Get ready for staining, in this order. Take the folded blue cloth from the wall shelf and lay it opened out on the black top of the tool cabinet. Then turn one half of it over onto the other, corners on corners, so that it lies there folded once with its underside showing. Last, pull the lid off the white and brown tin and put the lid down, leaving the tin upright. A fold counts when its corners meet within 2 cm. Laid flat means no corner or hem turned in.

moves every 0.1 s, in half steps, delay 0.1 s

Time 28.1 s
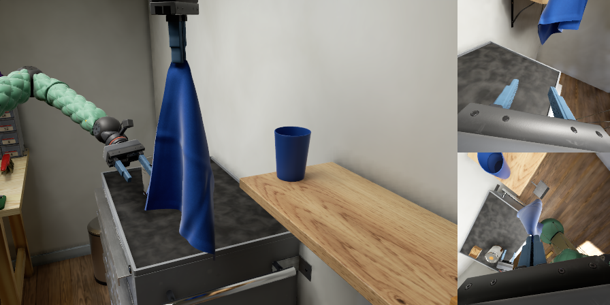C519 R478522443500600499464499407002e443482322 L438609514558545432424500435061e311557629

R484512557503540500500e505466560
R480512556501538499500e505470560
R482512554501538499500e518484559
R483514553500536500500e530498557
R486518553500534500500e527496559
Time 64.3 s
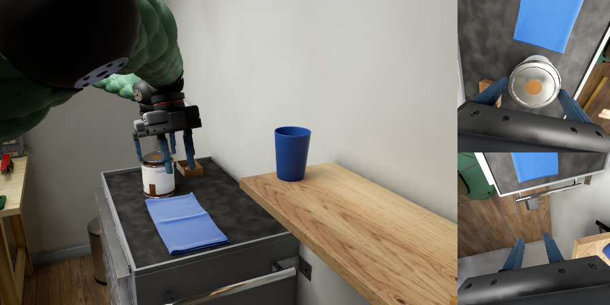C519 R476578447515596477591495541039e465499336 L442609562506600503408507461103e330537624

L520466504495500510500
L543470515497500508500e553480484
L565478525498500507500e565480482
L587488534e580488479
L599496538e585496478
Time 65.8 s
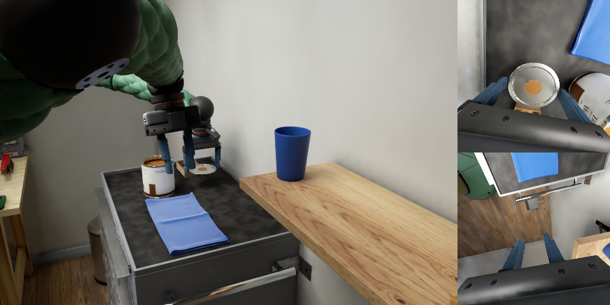C519 R476578447515596477591495541039e465499335 L478633577499600501408500461103e363544617

L497550497
L497530497
L497512497
hold
hold
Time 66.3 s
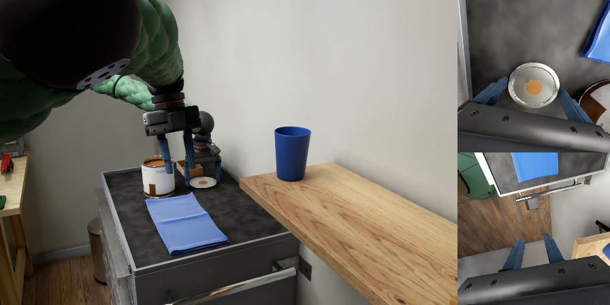C519 R476578447516596477591495541039e465499335 L478641577500600501408500461103e364547617

hold
L499498499
L499500499
L499504499
L499506499
L499506499
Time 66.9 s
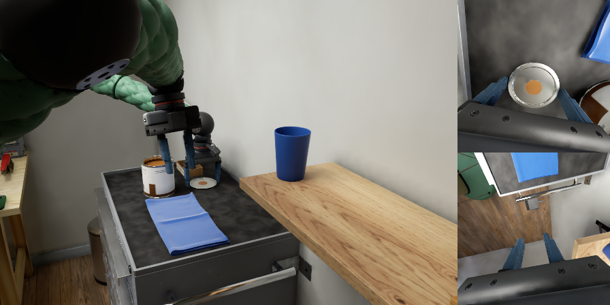C519 R476578447515596477591495541039e465499335 L478642577500600501408500461103e364548617

L499504499
L499502499
L499496499
hold
hold
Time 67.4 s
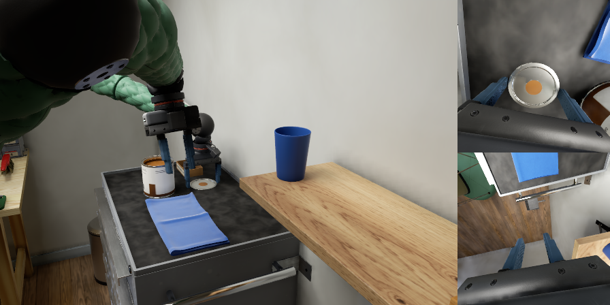C519 R476578447515596477591495541039e465499335 L478642577500600501408500461103e364548617

hold
hold
hold
L497496497500500500510
hold
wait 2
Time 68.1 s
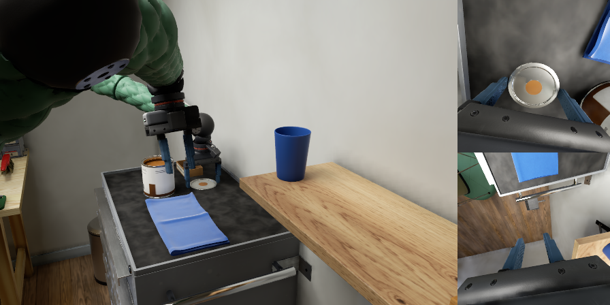C519 R476578447515596477591495541039e465499335 L478642577500600501408500461110e364548617

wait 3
L499494499
L499490499
L499474499
L497454497
L497426497
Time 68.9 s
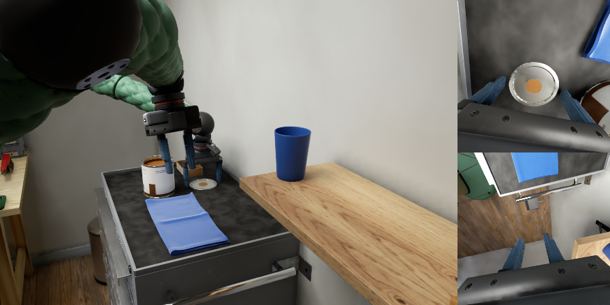C519 R476578447515596477591495541039e465499335 L478639577500600501408500461110e363546617

L496406498e497466494
L496394501
L493388504
L484388512
L470396524e470468503
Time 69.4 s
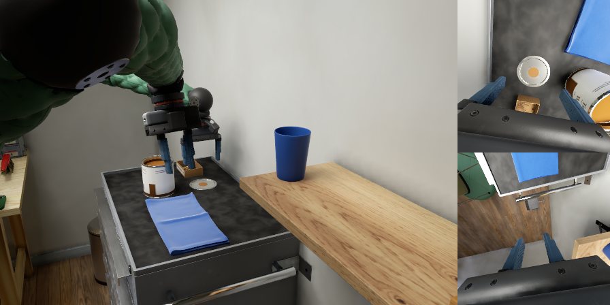C519 R476578447515596477591495541039e465499335 L477615578500600501408500461110e357537617

L464412532e469474504
L461424535e467482505
L469448528e480494505
L479466519e493496501
L490480509
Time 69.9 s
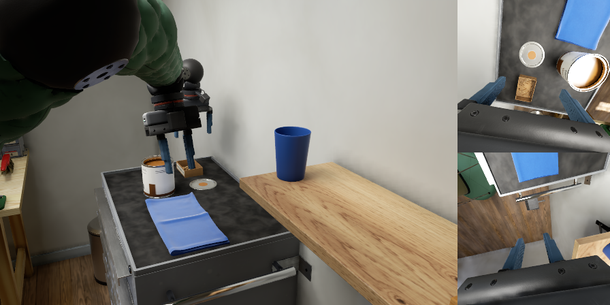C519 R475578447516596477591495541039e465499335 L469597585500600500408500461110e347532619

hold
R499498496 L499496496
hold
hold
hold
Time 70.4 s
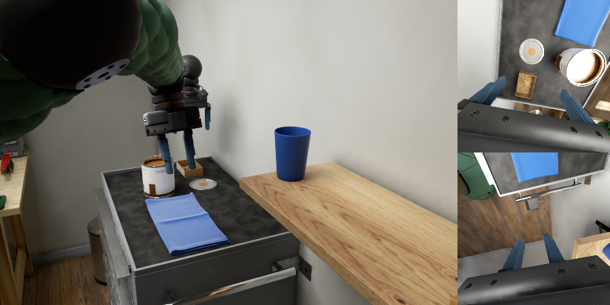C519 R476578447515596477591495541039e465499335 L469595586500600501408500461110e346532619

hold
hold
hold
hold
hold
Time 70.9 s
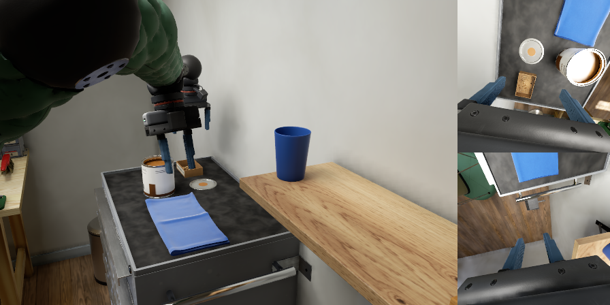C519 R476578447516596477591495541039e465499335 L468595586500600501408500461110e346532619

L497496497
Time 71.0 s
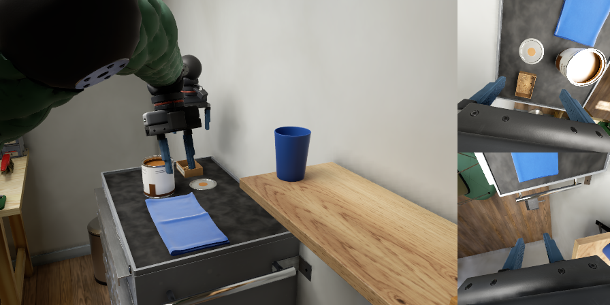C519 R476578447515596477591495541039e465499335 L468595586500600501408500461110e346532619

done
